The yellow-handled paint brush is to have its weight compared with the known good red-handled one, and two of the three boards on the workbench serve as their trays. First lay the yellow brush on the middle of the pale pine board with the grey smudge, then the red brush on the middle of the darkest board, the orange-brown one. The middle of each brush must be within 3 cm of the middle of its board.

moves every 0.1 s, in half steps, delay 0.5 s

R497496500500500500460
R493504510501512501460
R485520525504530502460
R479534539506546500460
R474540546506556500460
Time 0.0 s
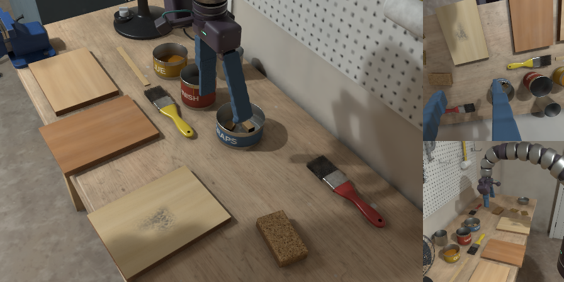C546 R501655434499600499447500585116e451553414

R473540547507562502468
R474542548508564500500
R473544547510562499500
R474546548509562498500
R474546546509562498500
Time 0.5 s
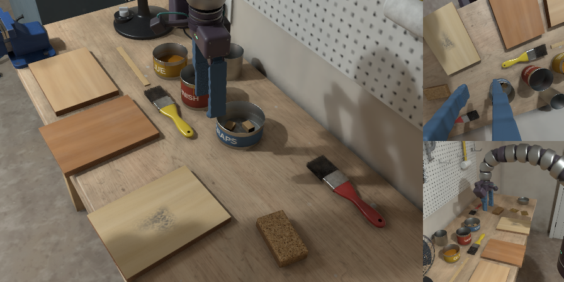C546 R498661440498600502470498595059e450555416

R476548544507560496500
R478548544509562495500
R476548541509562495500
R479546536506558495500
R485540530505550493500
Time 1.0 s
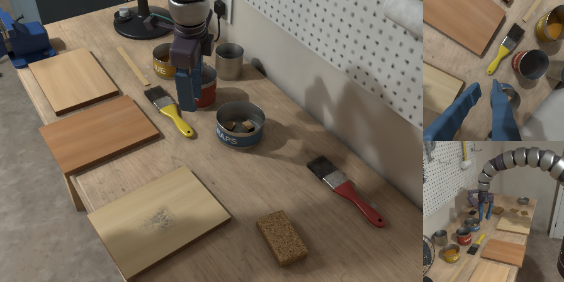C546 R491674454502600508529492595033e447560422

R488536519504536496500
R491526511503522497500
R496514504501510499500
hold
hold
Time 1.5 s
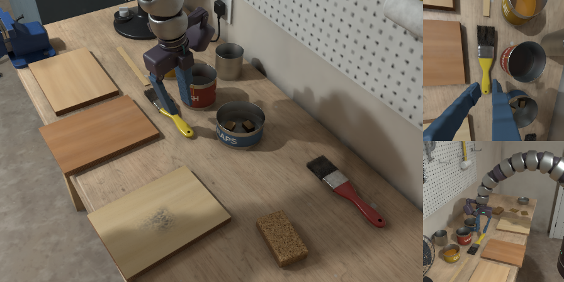C546 R486688465511599509575485564033e442567431

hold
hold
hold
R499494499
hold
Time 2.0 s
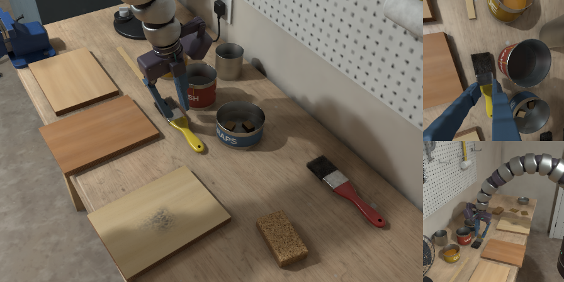C546 R484693467514599509584483552033e440571436

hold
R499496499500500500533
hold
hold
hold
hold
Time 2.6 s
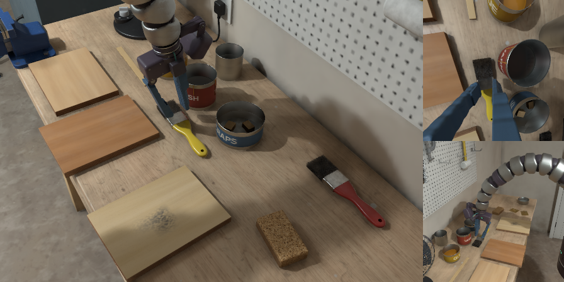C546 R484693467514599509583483553033e440571436

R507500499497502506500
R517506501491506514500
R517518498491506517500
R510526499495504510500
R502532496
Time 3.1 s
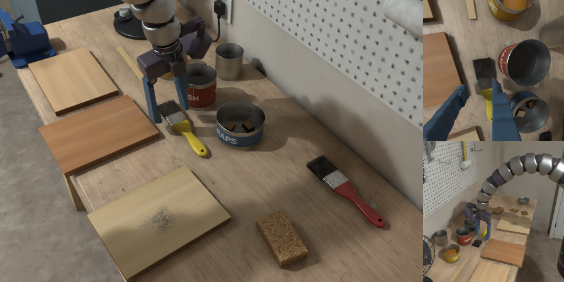C546 R484693467514599509583483553066e440571436

R499526499
R497522497
R499514499
R500508500
hold
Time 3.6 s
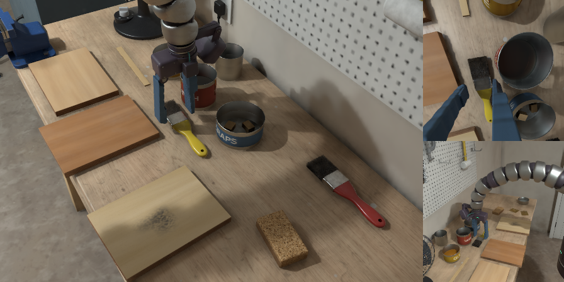C546 R488697468504600503586495550066e447580439

hold
hold
R500496497500500500460
R499496499500500500460
R499496499500500500460
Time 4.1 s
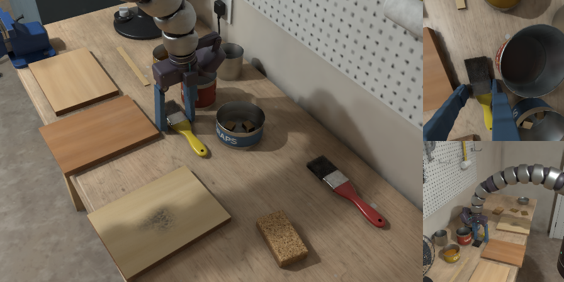C546 R488703468504600503586495550066e447584439

R499496499500500500460
R499496499500500500490
R499496499500500500490
R499496499500500500490
hold
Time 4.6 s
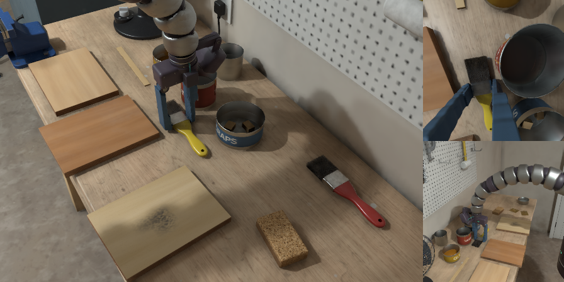C546 R488703467505600503586494550050e447584439

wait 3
R496470493500498500500
R495442483500494500500
R486438458500478500500
R479454433499458501500
R473464411497446503500
R470470397497440503500
R466480390496436504500
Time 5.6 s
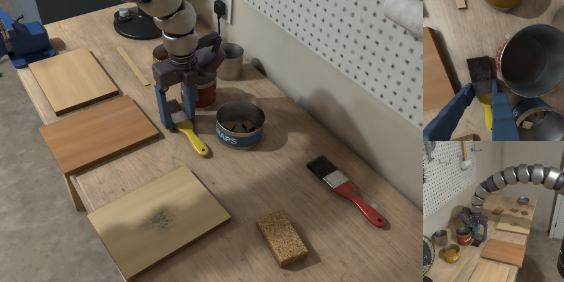C546 R488701467505600503586494550050e447582439

R468484391496436504500
R468488388494436503500
R468490391494436503500
R465496388494434503500
R466496390497436503500
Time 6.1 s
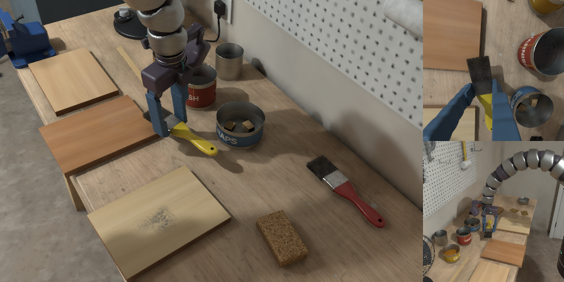C546 R483690449506600506560492579050e445565423

R465502391497438503500
R469506393496438501500
R472510401496442501500
R472514414497450503500
R479516435497464500500
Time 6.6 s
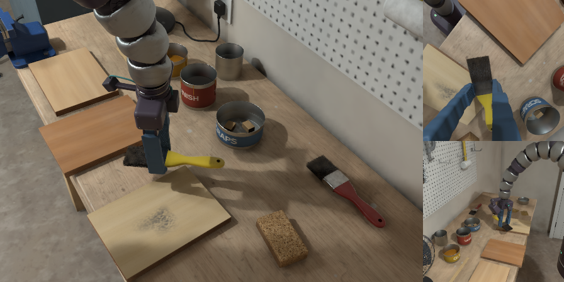C546 R474687419502600507504493600050e445558397

R488514460497478500500
R491508481
R495502494499496501500
hold
hold
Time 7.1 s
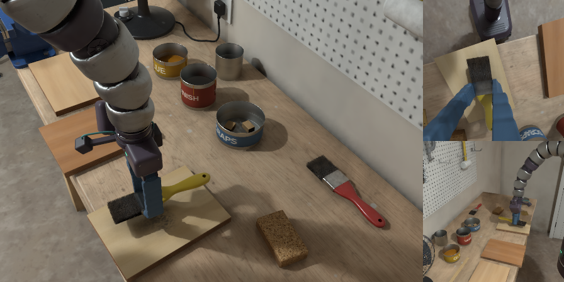C546 R466690392498600506451493587050e444559372

hold
hold
hold
R496496501
hold
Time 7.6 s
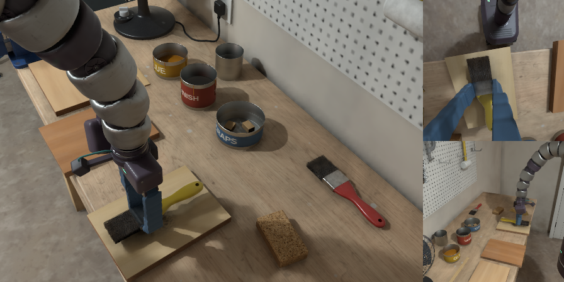C546 R465693387496600505442494581050e444561368

hold
hold
R501510501499500499500
R503522503
R500522503
R497514500
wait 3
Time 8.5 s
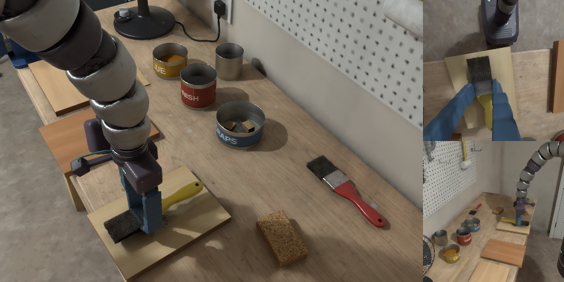C546 R465694387497600505442494581050e444562368

R499498501500500500515
R497498500500500500512
hold
hold
hold
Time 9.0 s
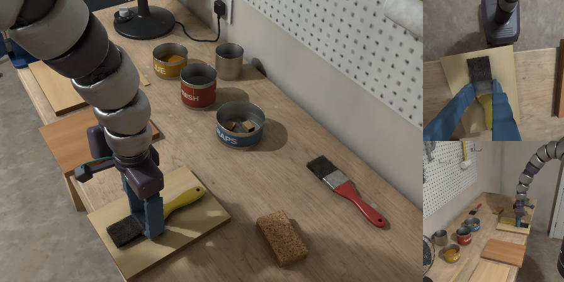C546 R465698387497600504442495581050e446565370

hold
hold
hold
hold
R501472504499500499504
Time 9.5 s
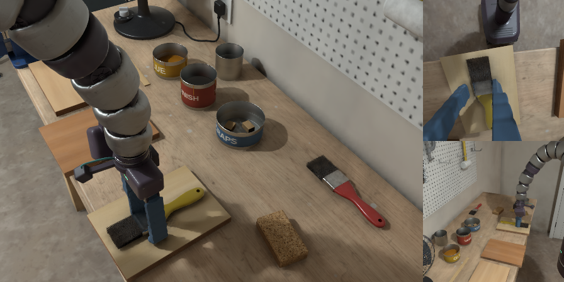C546 R465698387497600505442495581065e446565369

R508448509499498499500
R533446513493488495500
R562462514489476491500
R583472519486470488500
R584480518484468485500
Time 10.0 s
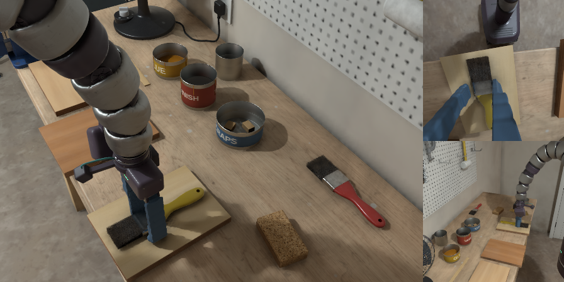C546 R465698387497600504442495581062e446565369

R590484518485466481500
R588488519485466481500
R591488519487466480500
R590490521488468478500
R591490519491468478500
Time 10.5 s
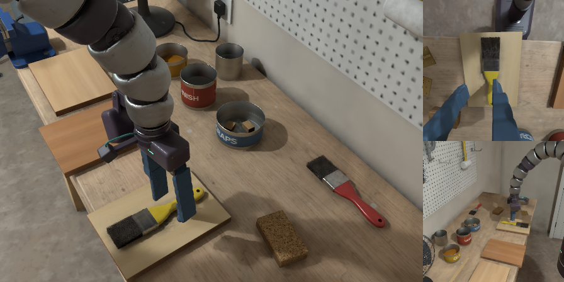C546 R480687391503600497428505570066e446559377

R590494521492466477500
R594494522493466474500
R593492521494468476500
R593496521497466476500
R593496521497466476500
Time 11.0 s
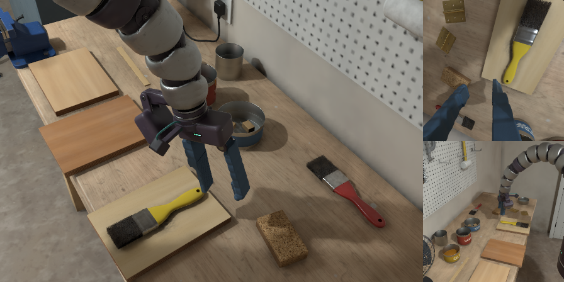C546 R505685395520597489413523543066e451562390

R593496521498468474500
R593498521500468473500
R593498518500468473500
R591496519501468475500
R587500518502468476500
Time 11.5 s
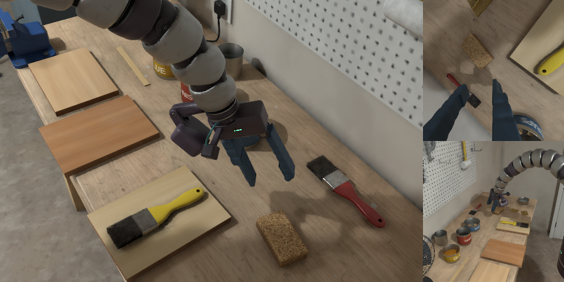C546 R529685401539592495409540513066e456570394

R581500515505470476500
R576504517505474479500
R578504520506476480500
R568508524506482486500
R557508524
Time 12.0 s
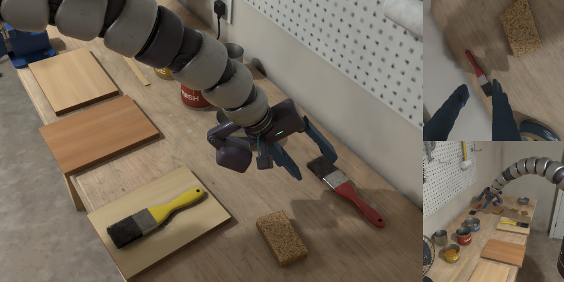C546 R554687407555583509418556487066e463582393

R542508519
R529510511
R515506505e505542490
hold
hold
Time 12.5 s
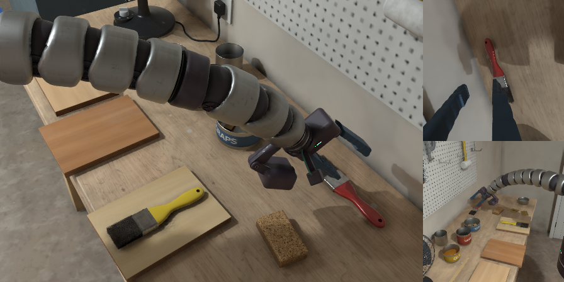C546 R574690411561576523429565473066e472601388

R497496503
hold
R497496500
hold
R497500500501504499500
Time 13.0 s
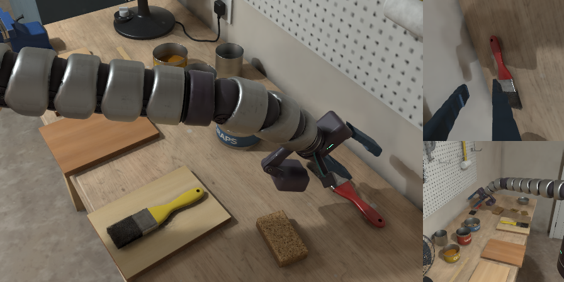C546 R580692413562575524430566474066e474614388

R497512503501516499500
R495526507499526499500
R495526510497526500500
R491518502497520500500e491530538
R469512499497506508500
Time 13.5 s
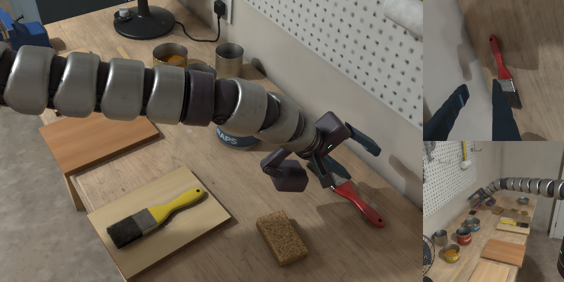C546 R580692413563574524430567474066e474614388

R443504498495494521500
R429506497493490528500
R424506497492488529500
R418506494492486529500
R421506494492486529500
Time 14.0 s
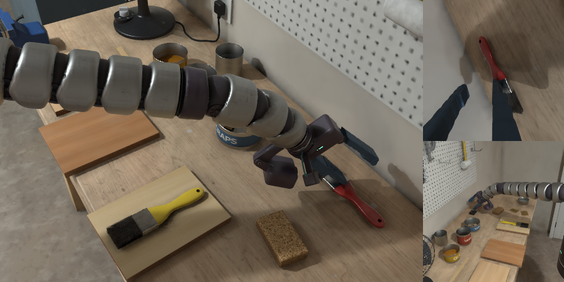C546 R579698414565575512426566487066e472619397

R418506494490488531500
R420506495490488531500
R421506497490486531500
R422504495489486529500
R424500494489488526500
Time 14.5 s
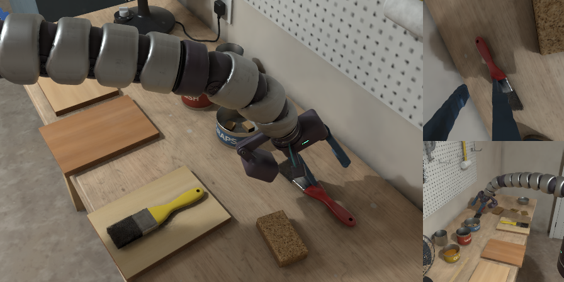C546 R560699413544589512415546475066e472604395

R432490492492488524500
R452478490492482518500
R468468486494474514500
R474472483495468513500
R473478476492466512500
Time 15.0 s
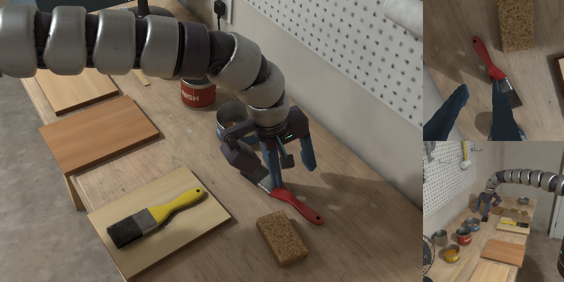C546 R540699412519598507410520461066e472597396

R473484479491466511500
R475488482493468510500
R484500488495480507500
R493510495
R496508501499498501500
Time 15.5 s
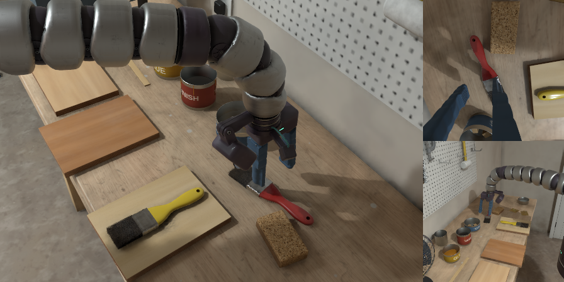C546 R529694407505600503419505442066e472592395

hold
hold
R497498500
R499514501500502500500
R498530504500504500500
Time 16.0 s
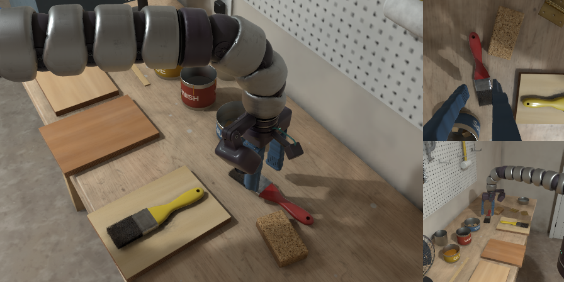C546 R525695404499600498431498427066e473593394

R498534504500504500500
R497528503e501530510
R497518500
R497510500
hold
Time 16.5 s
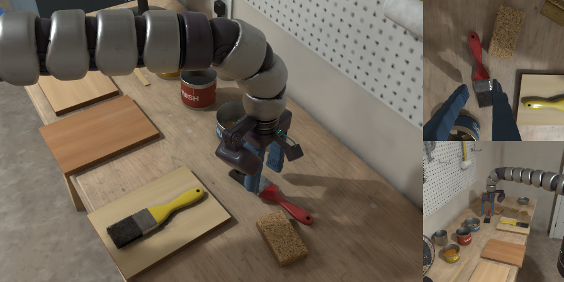C546 R526697404498600498431498428066e473595394

R500498500
hold
hold
R499498501500500500460
R499498501500500500460
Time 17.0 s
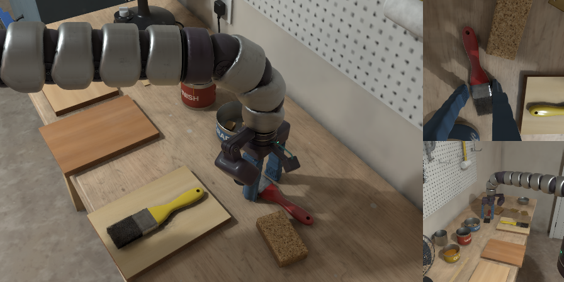C546 R525704405498600498430497429066e473602395

R499498501501500499460
R497498500501500499460
R497498500500500500490
R497498500499500499490
R497498500499500499490
hold
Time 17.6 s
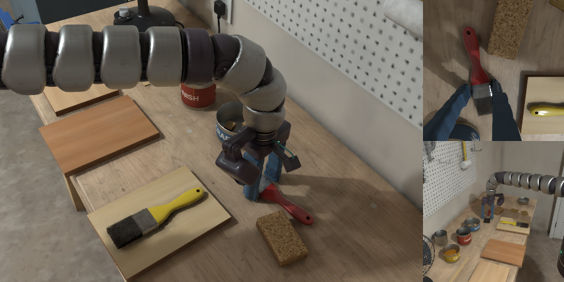C546 R526704405498600498430497429054e473603396

R499498501500500500500
hold
hold
hold
hold
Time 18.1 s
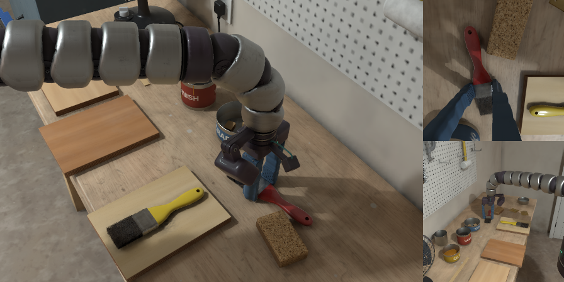C546 R525704405498600498430498429050e473601396

R496470501500502500500
R488442505500506500500
R470430514500518500500e478424520
R447442522500530500500e469420531
R431454531499538501500e460428534
R416462539498544504500e457440536
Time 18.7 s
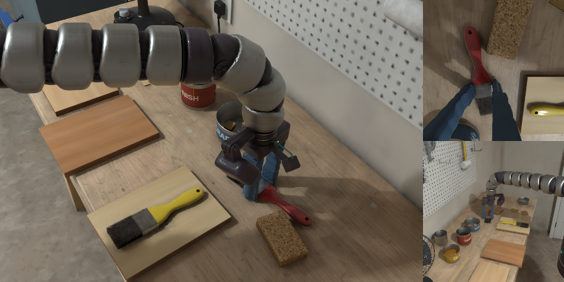C546 R525704405498600498430497429050e473602396

R405470547498550504500
R399480550498550504500
R399484550500550506500
R399488550501552507500
R400492554503552506500
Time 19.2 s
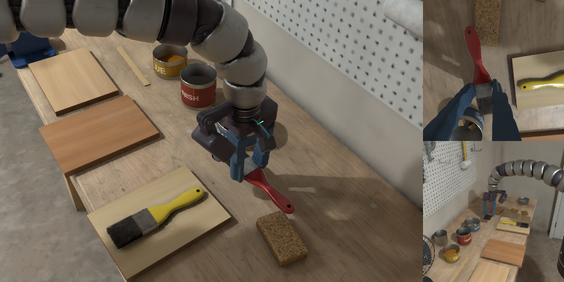C546 R515691409500600500417500444050e466580399

R399496555503552506500
R400498557501554504500
R400502557503552506500
R404504561503552506500
R406506560501552504500
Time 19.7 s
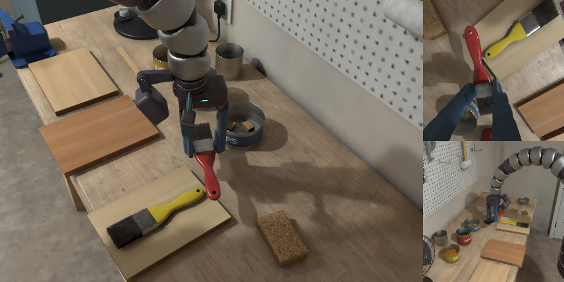C546 R489686422500600499401500489050e451564406

R408508563503552503500
R407512567501552504500
R416512569501550504500
R428516566503544503500
R442516556503536503500
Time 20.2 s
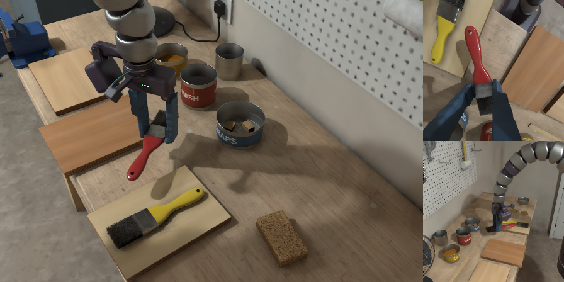C546 R463687438499600500407499537050e437557419

R454514545501526501500
R470508530501516501500
R485502514
hold
hold
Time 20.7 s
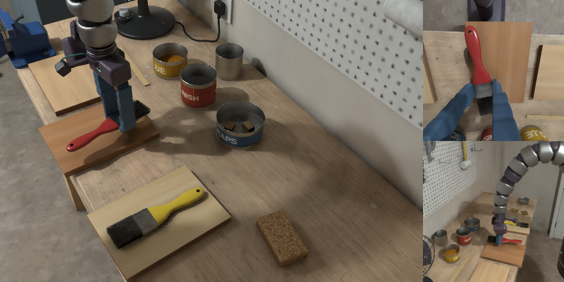C546 R441690455499600501434499575050e420558437

hold
hold
R500498497
hold
hold
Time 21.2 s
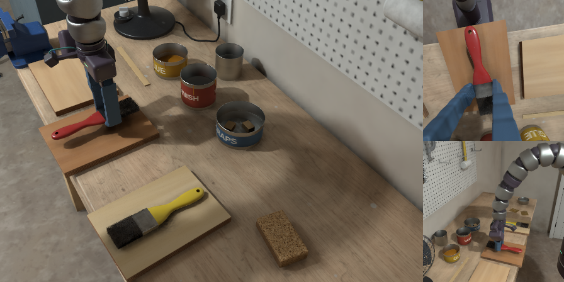C546 R434693462499600501445498583050e415560444

hold
R502506493
R503518489501500499500
R502520490
R502514496
R501510499
R500508500
hold
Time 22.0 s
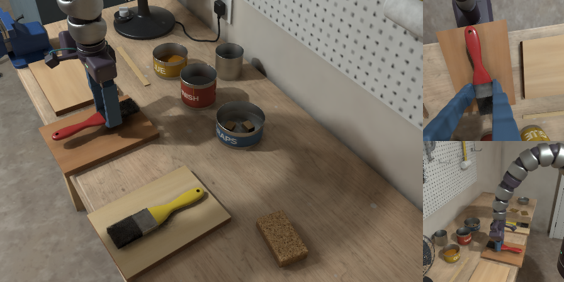C546 R435694462498600501445498583050e416561443

hold
hold
R497498497503500500514
R499498499503500500512
hold
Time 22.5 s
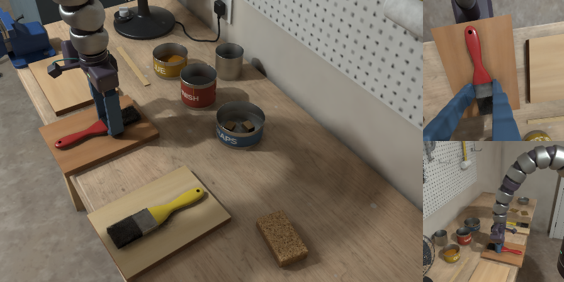C546 R435699461499600502445498583050e418565444

hold
R499484499
R499458499
R497432500
R497416503e468440492
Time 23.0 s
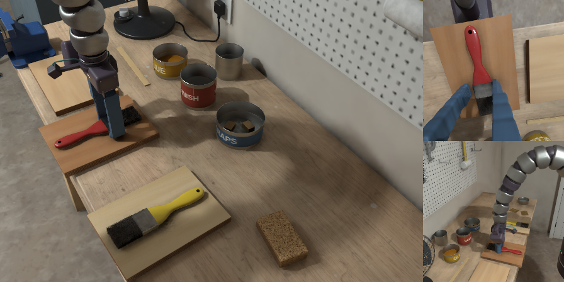C546 R435699461498600503445497583062e419565443

R499416501e468442492
R499424501e475448488
R499438501e485462489
R497452500e490472493
R499468499
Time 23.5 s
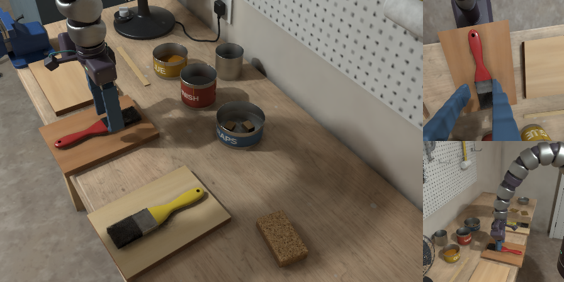C546 R435691461499600503445497583062e416558441

R501486499499500501500
hold
hold
hold
hold
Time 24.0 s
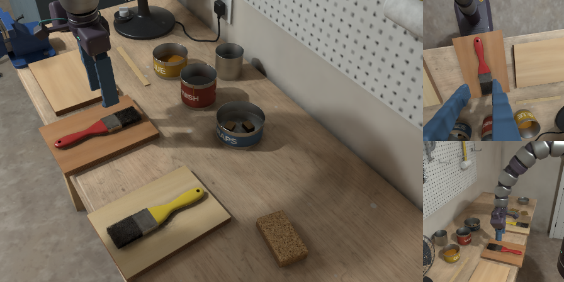C546 R434673461499600503445497583062e409545437

hold
hold
hold
hold
hold
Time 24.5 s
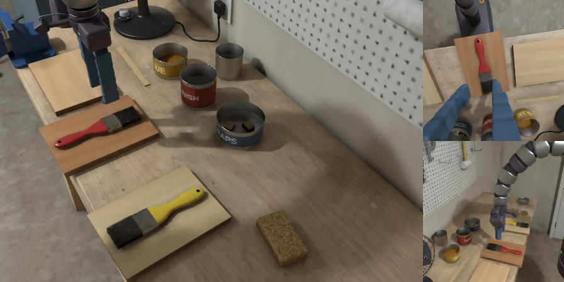C546 R435672462498600502445497583062e409544437

hold
hold
hold
hold
hold
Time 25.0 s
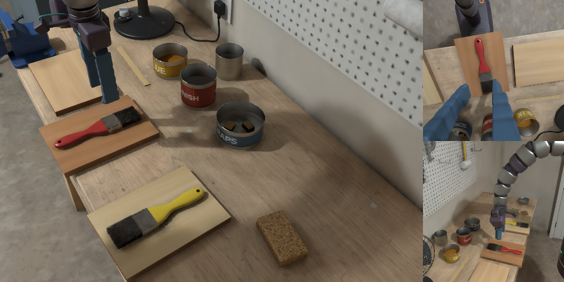C546 R435672462498600502445497583062e409544437

done
